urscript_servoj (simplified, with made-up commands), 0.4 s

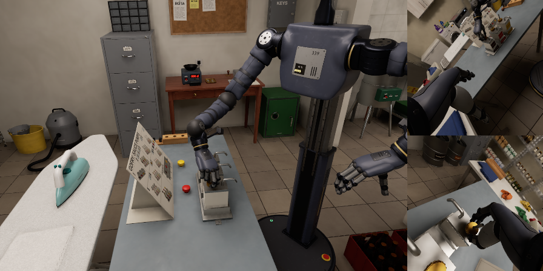R joints 33 17 -34 71 61 -69 -58, 560 -91 155, 2 0 -100, 25 97 1, 25, tips 14 25 124, 25 66 125, 6 65 125, -10 43 56, -22 42 51. L joints 74 91 -91 109 114 -46 -51, 419 380 327, 0 0 -100, -57 82 0, 96, tips 15 12 123, 21 -106 124, 4 -106 125, -13 -107 122, -28 -104 102. Torso joints 936. Base. Camera 1128 551 807, -57 -68 -46, -76 65 -2
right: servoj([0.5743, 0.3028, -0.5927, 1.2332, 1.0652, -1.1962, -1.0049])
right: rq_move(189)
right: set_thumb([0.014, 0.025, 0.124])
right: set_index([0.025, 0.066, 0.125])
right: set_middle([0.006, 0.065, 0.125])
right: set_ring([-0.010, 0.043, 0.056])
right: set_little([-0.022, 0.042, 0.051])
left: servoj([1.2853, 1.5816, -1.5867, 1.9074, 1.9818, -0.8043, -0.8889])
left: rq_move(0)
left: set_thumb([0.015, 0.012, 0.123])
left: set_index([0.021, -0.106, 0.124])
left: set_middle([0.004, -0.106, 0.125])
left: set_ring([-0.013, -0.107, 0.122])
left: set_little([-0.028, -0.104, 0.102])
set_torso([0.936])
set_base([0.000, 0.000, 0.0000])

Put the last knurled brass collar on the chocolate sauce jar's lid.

right: servoj([0.3303, 0.2057, -0.4799, 1.5389, 0.3162, -1.0867, -0.0112])
right: rq_move(228)
right: set_thumb([0.019, 0.054, 0.115])
right: set_index([0.022, 0.049, 0.120])
right: set_middle([0.006, 0.054, 0.120])
right: set_little([-0.021, 0.041, 0.051])
left: servoj([1.2853, 1.5805, -1.5867, 1.9045, 1.9836, -0.8052, -0.8911])
set_base([0.000, 0.000, 0.0001])
